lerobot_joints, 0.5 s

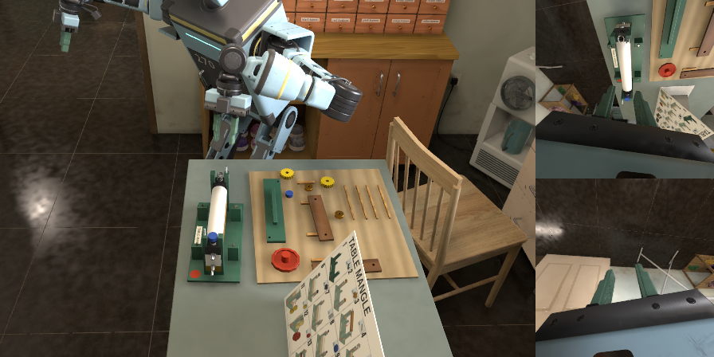R joints 123 72 -71 121 -94 106 -109, 446 -383 303, 30 -15 -94, 42 91 -1, 37. L joints 126 72 -74 121 -93 105 -110, 446 385 311, 31 15 -94, -41 91 1, 33. Torso joints 422. Base. Camera 1217 1188 1128, -58 -49 -65, -67 75 4
{"right_j1.pos": 122.6, "right_j2.pos": 71.8, "right_j3.pos": -70.9, "right_j4.pos": 121.0, "right_j5.pos": -93.9, "right_j6.pos": 106.1, "right_j7.pos": -108.9, "right_grip.pos": 33, "left_j1.pos": 126.2, "left_j2.pos": 72.4, "left_j3.pos": -73.9, "left_j4.pos": 120.6, "left_j5.pos": -93.1, "left_j6.pos": 105.3, "left_j7.pos": -110.1, "left_grip.pos": 30, "t1.pos": 421.6, "forward.pos": 0.0, "left.pos": 0.0, "turn_left.pos": 0.0}

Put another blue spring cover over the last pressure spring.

{"right_j1.pos": 122.6, "right_j2.pos": 71.8, "right_j3.pos": -70.9, "right_j4.pos": 121.0, "right_j5.pos": -93.9, "right_j6.pos": 106.1, "right_j7.pos": -108.9, "right_grip.pos": 33, "left_j1.pos": 126.2, "left_j2.pos": 72.4, "left_j3.pos": -73.9, "left_j4.pos": 120.6, "left_j5.pos": -93.1, "left_j6.pos": 105.3, "left_j7.pos": -110.0, "left_grip.pos": 30, "t1.pos": 421.6, "forward.pos": -2.4, "left.pos": 3.5, "turn_left.pos": 8.3}
